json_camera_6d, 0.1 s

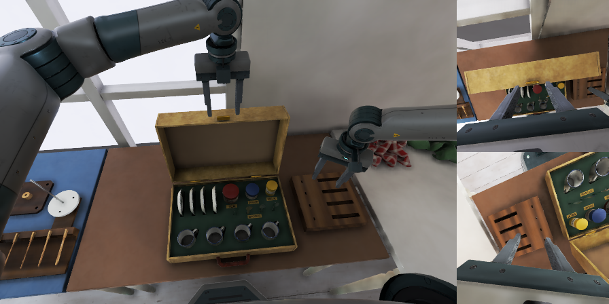R 328 91 726, 0 60 80, -91 -33 25, 66. L -14 -123 639, 0 60 80, 100 -7 5, 70. Base. Head -5 53. Camera 802, 0 -60 -80
{"right": {"position": [0.328, 0.091, 0.726], "rotation": [-0.417, 0.725, -0.549, -0.909, -0.332, 0.253], "gripper": 0.066}, "left": {"position": [-0.014, -0.123, 0.639], "rotation": [-0.092, -0.794, 0.601, 0.996, -0.075, 0.053], "gripper": 0.070}, "base": [0.000, 0.000, 0.000], "head": [-0.092, 0.920]}

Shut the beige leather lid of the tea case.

{"right": {"position": [0.328, 0.091, 0.726], "rotation": [-0.417, 0.724, -0.549, -0.909, -0.332, 0.253], "gripper": 0.066}, "left": {"position": [-0.014, -0.113, 0.651], "rotation": [-0.092, -0.798, 0.595, 0.996, -0.075, 0.053], "gripper": 0.060}, "base": [0.000, 0.000, 0.000], "head": [-0.092, 0.919]}
